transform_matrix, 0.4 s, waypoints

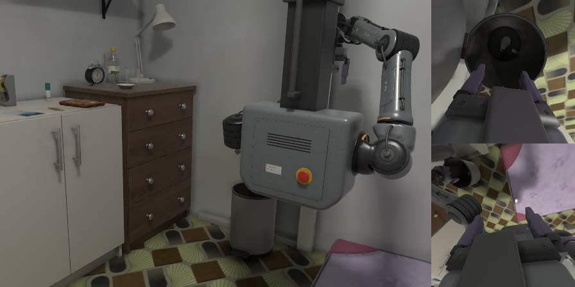R 388 61 890, 0 0 -100, 0 -100 0, 94. L 516 425 381, 2 -5 -100, -93 -38 0, 77. Base. Camera -1060 -423 984, 80 55 -24, 58 -82 4
right matrix: 1.000 0.000 0.000 0.388 0.000 -1.000 0.001 0.061 0.000 -0.001 -1.000 0.890; gripper: 0.094
left matrix: 0.377 -0.926 0.020 0.516 -0.925 -0.378 -0.048 0.425 0.052 0.000 -0.999 0.381; gripper: 0.077
base: 0.000 0.000 0.000

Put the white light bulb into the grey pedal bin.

right matrix: 1.000 0.000 0.000 0.388 0.000 -1.000 0.000 0.061 0.000 0.000 -1.000 0.890
left matrix: 0.369 -0.929 0.021 0.514 -0.927 -0.370 -0.060 0.439 0.064 0.003 -0.998 0.388
